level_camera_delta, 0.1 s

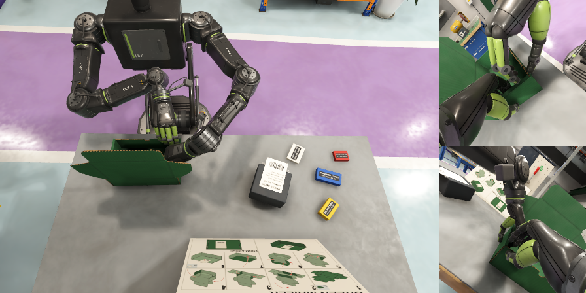R -153 777 438, 12 89 -44, 17 -45 -88, 18, tips 15 32 123, 21 68 125, 4 63 124, -12 61 122, -27 63 109. L -138 826 371, 0 100 0, 100 0 -3, 9, tips 15 -35 124, 22 -60 125, 5 -58 123, -13 -59 120, -27 -59 109. Base. Camera 1657, 1 89 46, 100 -2 0

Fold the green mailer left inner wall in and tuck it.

R500489499503500502494t501504499i500496499m500500500r500500500l500500500 L501502497500500500497t501497499i500500500m500500500r500500500l500500500 B500500500
